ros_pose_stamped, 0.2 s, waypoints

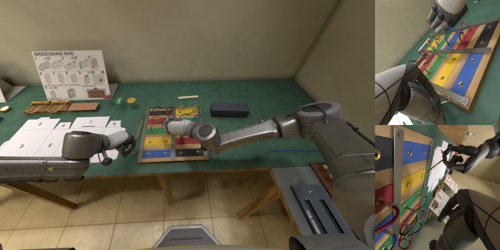R 607 43 122, 92 13 -37, -15 99 -1, 23, tips 15 24 122, 17 78 124, 7 47 80, -11 43 71. L 481 242 62, 4 -1 -100, -86 52 -4, 0, tips 19 -45 122, 19 -61 123, 7 -47 72, -11 -45 64. Base. Head -2 49. Camera 133 -2 628, 66 -3 -75, -4 -100 0
right_pose: {position: {x: 0.6070, y: 0.0431, z: 0.1217}, orientation: {x: -0.063, y: 0.826, z: 0.039, w: 0.558}}
right_gripper: {position: 0.0227}
right_thumb: {thumb_x: 0.0153, thumb_y: 0.0237, thumb_z: 0.1223}
right_index: {index_x: 0.0172, index_y: 0.0781, index_z: 0.1237}
right_middle: {middle_x: 0.0068, middle_y: 0.0470, middle_z: 0.0799}
right_ring: {ring_x: -0.0107, ring_y: 0.0432, ring_z: 0.0710}
left_pose: {position: {x: 0.4812, y: 0.2425, z: 0.0618}, orientation: {x: -0.491, y: 0.871, z: -0.013, w: 0.016}}
left_gripper: {position: 0.0000}
left_thumb: {thumb_x: 0.0187, thumb_y: -0.0446, thumb_z: 0.1218}
left_index: {index_x: 0.0191, index_y: -0.0610, index_z: 0.1229}
left_middle: {middle_x: 0.0072, middle_y: -0.0475, middle_z: 0.0720}
left_ring: {ring_x: -0.0108, ring_y: -0.0450, ring_z: 0.0637}
base: {forward: 0.0000, left: 0.0000, turn_left: 0.000}
head: {pan: -0.040, tilt: 0.848}

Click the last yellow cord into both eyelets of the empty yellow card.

right_pose: {position: {x: 0.6070, y: 0.0432, z: 0.1218}, orientation: {x: -0.063, y: 0.826, z: 0.039, w: 0.558}}
right_gripper: {position: 0.0228}
right_thumb: {thumb_x: 0.0153, thumb_y: 0.0237, thumb_z: 0.1224}
right_index: {index_x: 0.0169, index_y: 0.0774, index_z: 0.1237}
right_middle: {middle_x: 0.0068, middle_y: 0.0471, middle_z: 0.0798}
right_ring: {ring_x: -0.0107, ring_y: 0.0432, ring_z: 0.0711}
left_pose: {position: {x: 0.5123, y: 0.2385, z: 0.0978}, orientation: {x: -0.476, y: 0.879, z: -0.010, w: 0.027}}
left_thumb: {thumb_x: 0.0197, thumb_y: -0.0526, thumb_z: 0.1188}
left_index: {index_x: 0.0211, index_y: -0.0530, index_z: 0.1199}
left_middle: {middle_x: 0.0072, middle_y: -0.0485, middle_z: 0.0699}
left_ring: {ring_x: -0.0108, ring_y: -0.0460, ring_z: 0.0617}
base: {forward: -0.0001, left: 0.0000, turn_left: 0.000}
